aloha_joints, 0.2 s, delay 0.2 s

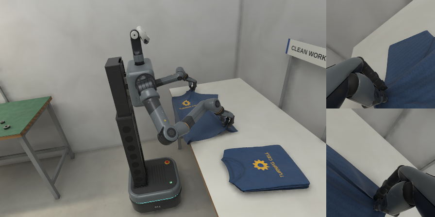R joints 11 48 -30 117 24 -65 39, 557 -221 859, 3 1 -100, 99 14 3, 0, tips 17 37 125, 24 52 125, 6 54 126, -13 48 121. L joints -13 34 0 125 20 -70 24, 483 367 861, 3 1 -100, -99 -13 -4, 0, tips 16 -36 125, 24 -52 125, 6 -52 127, -13 -48 121. Torso joints 660. Base. Camera 94 -1243 1655, 5 86 -51, 99 -12 -11
[-0.229, 0.601, -0.005, 2.173, 0.349, -1.219, 0.416, 0.00, 0.016, -0.036, 0.125, 0.024, -0.052, 0.125, 0.006, -0.052, 0.127, -0.013, -0.048, 0.121, 0.191, 0.841, -0.519, 2.040, 0.422, -1.129, 0.681, 0.00, 0.017, 0.037, 0.125, 0.024, 0.052, 0.125, 0.006, 0.054, 0.126, -0.013, 0.048, 0.121, 0.660, 0.000, 0.000, 0.000]

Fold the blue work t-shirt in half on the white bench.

[-0.242, 0.618, 0.028, 2.256, 0.376, -1.271, 0.416, 0.00, 0.019, -0.061, 0.116, 0.023, -0.038, 0.120, 0.006, -0.042, 0.122, -0.012, -0.047, 0.121, 0.150, 0.892, -0.462, 2.142, 0.441, -1.173, 0.707, 0.00, 0.020, 0.061, 0.115, 0.023, 0.038, 0.119, 0.006, 0.046, 0.122, -0.013, 0.048, 0.121, 0.661, 0.000, 0.000, 0.000]
